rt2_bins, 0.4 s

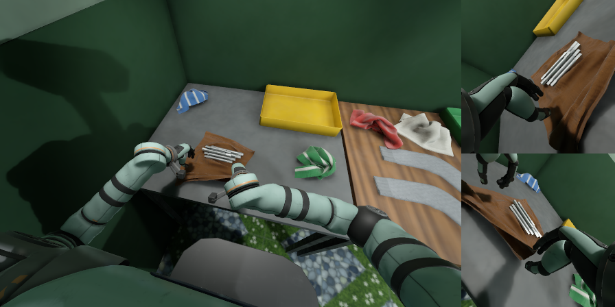R 375 77 860, 9 3 -100, 97 24 9, 27, tips 13 20 104, 18 59 105, 3 59 105. L 417 273 851, 9 -1 -100, -99 9 -9, 27, tips 13 -20 105, 18 -59 105, 3 -59 105. Base. Head 14 49. Camera 121 21 1381, 56 16 -81, 25 -97 -2

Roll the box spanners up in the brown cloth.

0 131 126 130 128 128 128 171 128 128 128 128 128 128 128 128 128 129 128 129 128 129 129 169 128 128 128 128 128 128 128 128 128 128 128 128 128 128
